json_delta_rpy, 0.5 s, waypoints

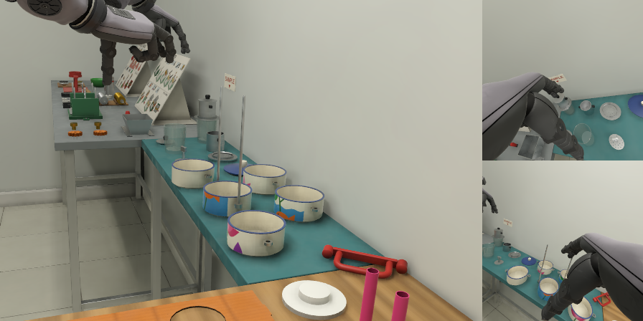R 422 -126 327, 3 53 -85, 74 56 38, 96, tips 15 -12 123, 26 105 124, 5 106 125, -11 40 66, -27 38 60. L 332 427 319, 15 3 -99, -54 -83 -10, 96, tips 15 12 123, 26 -105 124, 5 -106 125, -11 -40 66, -27 -38 60. Base. Camera 713 -967 414, -11 95 -28, 99 13 5

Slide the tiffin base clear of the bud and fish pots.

{"right": {"position": {"x": 0.3, "y": -0.4, "z": 0.4}, "rotation": {"roll": 0.1, "pitch": -0.2, "yaw": 0.0}, "thumb": {"thumb_x": 0.0, "thumb_y": 0.2, "thumb_z": 0.1}, "index": {"index_x": 0.0, "index_y": -0.1, "index_z": 0.0}, "middle": {"middle_x": 0.0, "middle_y": -0.1, "middle_z": 0.0}, "ring": {"ring_x": 0.2, "ring_y": -0.1, "ring_z": 0.1}, "little": {"little_x": 0.0, "little_y": 0.0, "little_z": -0.1}}, "left": {"position": {"x": 0.7, "y": -0.3, "z": 0.0}, "rotation": {"roll": 0.2, "pitch": 0.0, "yaw": 0.1}, "thumb": {"thumb_x": 0.0, "thumb_y": -0.3, "thumb_z": 0.1}, "ring": {"ring_x": 0.1, "ring_y": 0.2, "ring_z": -0.1}, "little": {"little_x": 0.0, "little_y": 0.0, "little_z": -0.1}}, "base": {"forward": 28.6, "left": -60.6, "turn_left": 15.3}}
